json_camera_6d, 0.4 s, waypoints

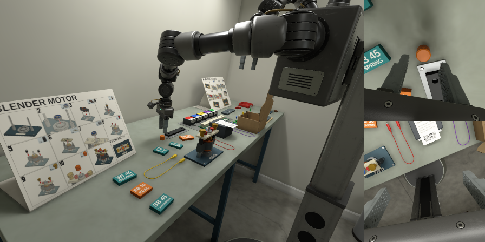R 337 -276 1017, -11 94 32, 72 -14 68, 110. L -99 39 1039, -12 94 33, -45 -35 83, 46. Base. Camera 447, 11 -94 -32
{"right": {"position": [0.337, -0.276, 1.017], "rotation": [-0.682, -0.310, 0.662, 0.722, -0.145, 0.677], "gripper": 0.110}, "left": {"position": [-0.099, 0.039, 1.039], "rotation": [-0.888, 0.052, -0.457, -0.445, -0.346, 0.826], "gripper": 0.046}, "base": [0.000, 0.000, 0.000]}

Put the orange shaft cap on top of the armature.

{"right": {"position": [0.337, -0.276, 1.017], "rotation": [-0.682, -0.311, 0.662, 0.722, -0.145, 0.677], "gripper": 0.110}, "left": {"position": [-0.103, 0.082, 1.053], "rotation": [-0.887, 0.046, -0.459, -0.446, -0.339, 0.828], "gripper": 0.046}, "base": [0.000, 0.000, -0.001]}
